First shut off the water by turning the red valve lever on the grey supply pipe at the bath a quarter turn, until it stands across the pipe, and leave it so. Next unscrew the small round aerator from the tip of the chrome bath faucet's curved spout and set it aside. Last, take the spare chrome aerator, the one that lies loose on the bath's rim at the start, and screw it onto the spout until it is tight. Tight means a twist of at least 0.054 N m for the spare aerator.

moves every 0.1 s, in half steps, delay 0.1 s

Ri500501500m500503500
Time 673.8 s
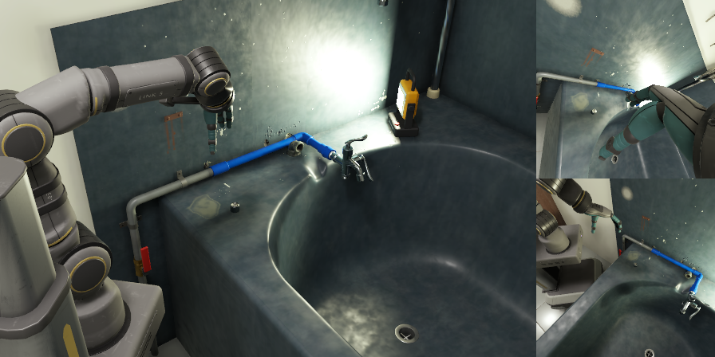C536 R475655491500600500516500599081t513490603i518589604m503590605e414606415

Ri501511495m500516496
Ri502509496m500520493
Ri502508496m500520491
Ri502508495m500518489
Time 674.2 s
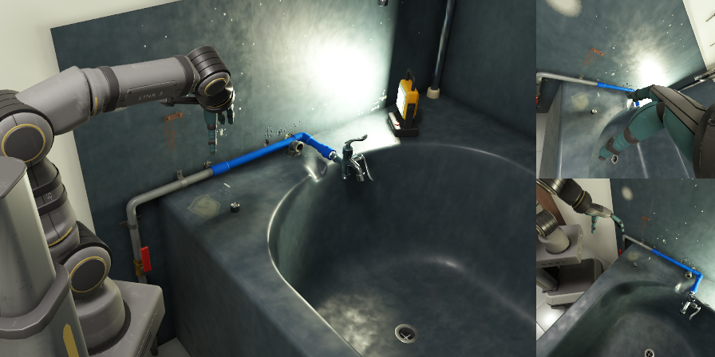C536 R475655491500600500516500599081t513490603i519597601m503606601e414606415

Ri502509494m500513492
Ri502511492m500509494
Ri501512491m500506496
Ri501512490m500506496
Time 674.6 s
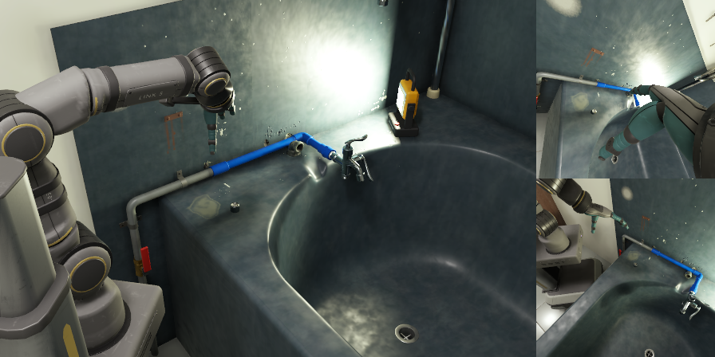C536 R475655491500600500516500599081t513489603i521607594m503622591e414606415

Ri501511489m500505496
Rm501504496
hold
Ri500504495
